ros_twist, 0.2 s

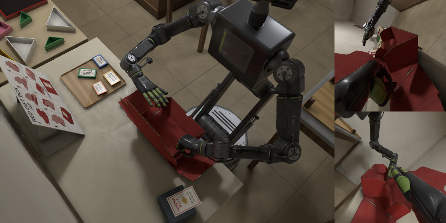R 426 -127 75, 13 56 -82, -5 83 56, 30, tips 56 103 75, 26 143 97, 4 153 102, -18 144 98, -40 122 86. L 477 118 33, 44 -17 -88, 7 98 -16, 0, tips 16 -36 106, 19 -50 109, 7 -46 62, -10 -43 56, -22 -42 51. Base. Camera 881 418 1171, -37 -37 -85, -76 65 5

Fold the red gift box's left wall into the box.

right_twist: {linear: {x: -0.011, y: 0.002, z: 0.000}, angular: {x: 0.01, y: -0.27, z: 0.00}}
right_gripper: {position: 0.029}
right_thumb: {thumb_x: 0.000, thumb_y: 0.006, thumb_z: -0.007}
right_index: {index_x: 0.000, index_y: 0.000, index_z: 0.000}
right_middle: {middle_x: 0.000, middle_y: 0.000, middle_z: 0.000}
right_ring: {ring_x: 0.000, ring_y: 0.000, ring_z: 0.000}
right_little: {little_x: 0.000, little_y: 0.000, little_z: 0.000}
left_twist: {linear: {x: 0.000, y: 0.000, z: 0.000}, angular: {x: 0.00, y: 0.00, z: 0.00}}
left_gripper: {position: 0.000}
left_thumb: {thumb_x: 0.000, thumb_y: 0.000, thumb_z: 0.000}
left_index: {index_x: 0.000, index_y: 0.000, index_z: 0.000}
left_middle: {middle_x: 0.000, middle_y: 0.000, middle_z: 0.000}
left_ring: {ring_x: 0.000, ring_y: 0.000, ring_z: 0.000}
left_little: {little_x: 0.000, little_y: 0.000, little_z: 0.000}
cmd_vel: {linear: {x: 0.000, y: 0.000}, angular: {z: 0.00}}
